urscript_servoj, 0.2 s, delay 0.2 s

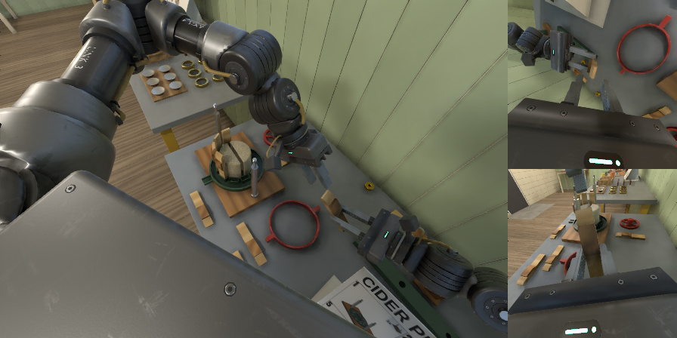R joints 55 51 -99 125 3 -7 42, 405 -56 173, 26 92 -29, 96 -22 15, 27. L joints 98 32 -100 127 -43 0 -11, 412 26 265, -3 -62 -79, 28 75 -60, 34. Torso joints 738. Base. Camera 114 35 683, 50 27 -82, 47 -88 0
servoj([0.9567, 0.8934, -1.7248, 2.1888, 0.0495, -0.1154, 0.7405]) # right
rq_move(192) # right
servoj([1.7085, 0.5517, -1.7435, 2.2142, -0.7573, 0.0008, -0.1968]) # left
rq_move(177) # left
set_torso([0.738])
set_base([0.000, 0.000, 0.0000])

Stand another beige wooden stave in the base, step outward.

servoj([0.9554, 0.8964, -1.7251, 2.1877, 0.0509, -0.1141, 0.7381]) # right
rq_move(255) # right
servoj([1.6697, 0.5138, -1.7541, 2.1980, -0.7495, -0.0506, -0.2001]) # left
set_base([0.000, 0.000, 0.0004])
